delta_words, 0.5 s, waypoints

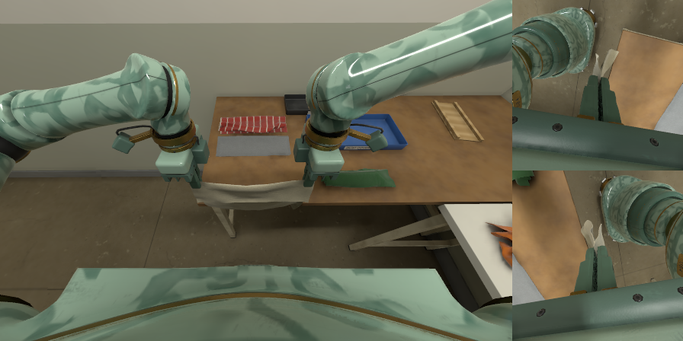R 121 349 192, 2 99 -14, 0 -14 -99, 3. L -139 349 188, -1 99 -15, 0 15 99, 2. Base. Head 0 58. Camera 545, 0 85 53, 100 0 0

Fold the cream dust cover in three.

R right 1 down 50 away 4 tipaway 0 open 1 L left 1 down 51 away 4 close 2 B500500500 E500500
